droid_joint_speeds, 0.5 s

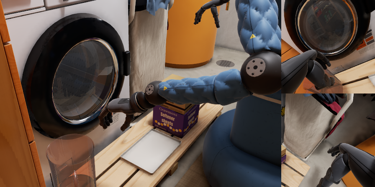R joints 62 81 -71 142 -161 63 -102, 494 -302 516, 0 0 -100, 100 0 0, 96, tips 17 -13 122, 29 106 123, 6 107 125, -18 107 121. L joints -14 36 8 106 -3 -22 48, 456 466 341, 23 6 -97, -94 -24 -24, 36, tips 16 -21 123, 26 -73 124, 6 -73 124, -15 -74 121. Torso joints 23. Camera -51 1021 891, 51 -70 -50, -81 -59 1

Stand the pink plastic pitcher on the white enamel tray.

[0.00, 0.00, 0.00, 0.00, 0.00, 0.00, 0.00, 0.00, 0.000, 0.000, 0.000, 0.000, 0.000, 0.000, 0.000, 0.000, 0.000, 0.000, 0.000, 0.000, 0.01, 0.09, 0.25, -0.45, 0.10, 0.47, 0.05, 0.63, 0.000, 0.000, 0.000, 0.000, 0.000, 0.000, 0.000, 0.000, 0.000, 0.000, 0.000, 0.000, 0.000]
